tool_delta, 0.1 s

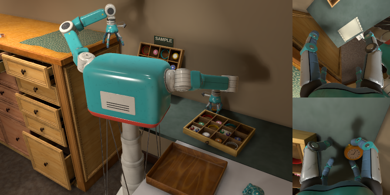R 454 1007 1548, -1 100 -1, 96 1 26, 64, tips 0 -37 123, 40 0 123, 0 39 124, -37 0 123. L -232 560 1705, 0 100 0, 93 0 -37, 126, tips 0 73 123, 73 0 123, 0 -73 123, -73 0 123. Base. Camera 1021, -1 50 87, 100 2 0

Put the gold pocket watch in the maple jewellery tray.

R526475501500500500485i495500500m500496500r500500500 L500500500 B500500500
